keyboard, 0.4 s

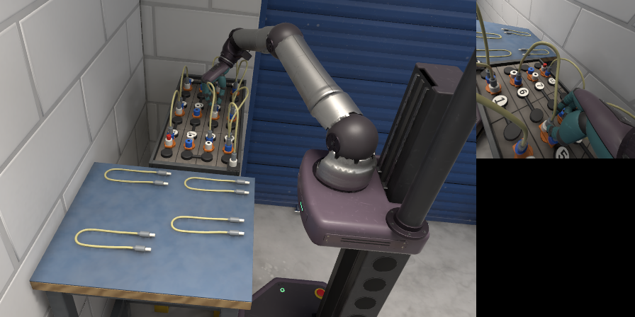R -22 716 1251, 10 97 -22, -89 -1 -46, 10, tips 15 29 125, 15 64 125, 6 44 73, -10 40 65, -22 39 57. Base. Camera 792, 5 61 79, 100 -9 0

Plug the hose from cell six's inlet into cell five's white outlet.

> a1 x1 middle 0 0 1 little 1 0 2
